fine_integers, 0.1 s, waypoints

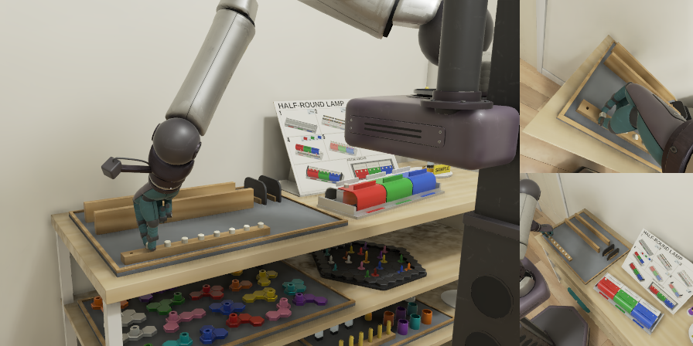R 384 426 41, 0 -1 -100, 100 0 0, 1, tips 15 35 125, 16 59 126, 7 44 65, -10 41 58, -22 41 53. Base. Camera -451 721 369, 82 -53 -22, -55 -84 1
38354,42643,4098,22233,22146,-61,107,1503,3537,12503,1650,5866,12570,670,4423,6500,-1020,4071,5788,-2174,4089,5272,0,0,0

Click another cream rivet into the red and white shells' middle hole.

38647,41259,10098,22229,22144,-49,0,1588,4512,12214,1769,4936,12274,664,4418,6475,-1008,4264,5702,-2128,4082,5250,8,1,-1
